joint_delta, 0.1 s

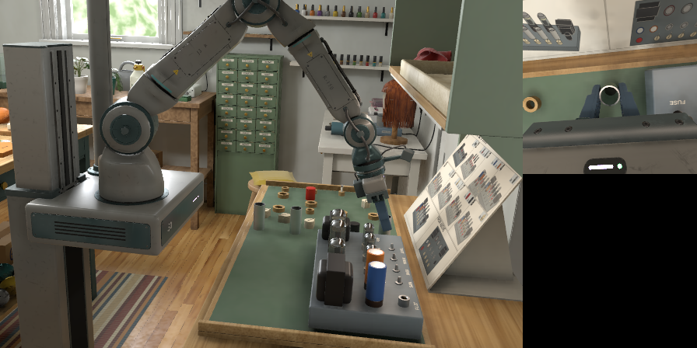R joints -14 40 -7 105 6 16 2, 637 80 56, 35 1 -94, 2 -100 0, 26. Torso joints 568. Base. Camera 545 -1118 496, -16 95 -28, 98 17 4

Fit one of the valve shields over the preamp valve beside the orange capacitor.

R500474496502497523499474 B500500500
